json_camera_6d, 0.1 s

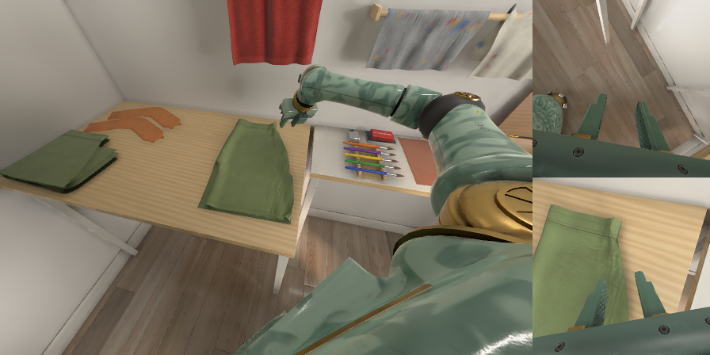R 81 -202 666, -24 22 95, 95 -15 27, 36. L -573 195 275, -25 75 61, -55 -63 55, 38. Base. Head -34 49. Camera 1269, 0 -66 -75
{"right": {"position": [0.081, -0.202, 0.666], "rotation": [-0.204, -0.964, 0.169, 0.949, -0.153, 0.274], "gripper": 0.036}, "left": {"position": [-0.573, 0.195, 0.275], "rotation": [-0.800, 0.196, -0.567, -0.545, -0.631, 0.551], "gripper": 0.038}, "base": [0.000, 0.000, 0.000], "head": [-0.601, 0.850]}

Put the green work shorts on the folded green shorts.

{"right": {"position": [0.079, -0.187, 0.655], "rotation": [-0.316, -0.938, 0.140, 0.903, -0.253, 0.347], "gripper": 0.040}, "left": {"position": [-0.573, 0.195, 0.274], "rotation": [-0.800, 0.196, -0.567, -0.545, -0.633, 0.550], "gripper": 0.038}, "base": [0.000, 0.000, 0.000], "head": [-0.600, 0.850]}
